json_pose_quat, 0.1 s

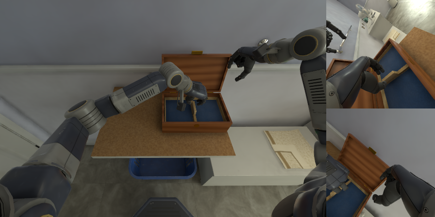R 566 -283 281, 18 13 -97, 95 23 21, 34, tips 15 13 124, 15 80 125, 6 43 74, -10 40 66, -22 39 60. L 540 -147 130, 32 -2 -95, -4 100 -4, 26, tips 15 -27 125, 24 -68 126, 6 -69 125, -10 -42 58, -22 -41 53. Base. Head 0 50. Camera 111 -3 598, 64 0 -77, 0 -100 0
{"right": {"position": [0.566, -0.283, 0.281], "rotation": [0.031, 0.611, 0.784, 0.109], "gripper": 0.034, "thumb": [0.015, 0.013, 0.124], "index": [0.015, 0.080, 0.125], "middle": [0.006, 0.043, 0.074], "ring": [-0.010, 0.040, 0.066], "little": [-0.022, 0.039, 0.060]}, "left": {"position": [0.540, -0.147, 0.130], "rotation": [0.163, -0.023, 0.986, -0.016], "gripper": 0.026, "thumb": [0.015, -0.027, 0.125], "index": [0.024, -0.068, 0.126], "middle": [0.006, -0.069, 0.125], "ring": [-0.010, -0.042, 0.058], "little": [-0.022, -0.041, 0.053]}, "base": [0.000, 0.000, 0.000], "head": [0.000, 0.872]}

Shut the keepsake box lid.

{"right": {"position": [0.593, -0.253, 0.310], "rotation": [0.022, 0.635, 0.764, 0.110], "little": [-0.021, 0.040, 0.059]}, "left": {"position": [0.532, -0.115, 0.149], "rotation": [0.133, -0.058, 0.989, -0.036], "gripper": 0.040, "thumb": [0.015, -0.019, 0.125], "index": [0.024, -0.074, 0.126], "middle": [0.006, -0.074, 0.125], "ring": [-0.010, -0.040, 0.064], "little": [-0.021, -0.039, 0.058]}}
